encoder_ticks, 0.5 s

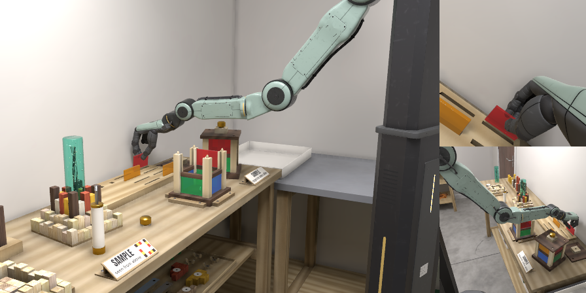R joints -26 31 54 -6 -30 8, 763 343 56, 28 12 -95, 88 36 31, 1, tips 19 46 148, 30 66 150, 9 66 149, -13 48 73. Torso joints 804. Base. Camera -707 1273 467, 73 -65 -21, -67 -74 1
1751,2397,2662,1977,1706,2136,1,19,46,148,30,66,150,9,66,149,-13,48,73,804,0,0,2048

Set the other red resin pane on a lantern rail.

1774,2325,2930,2210,1478,1853,0,21,63,142,29,58,147,8,59,146,-13,50,68,804,0,0,2048
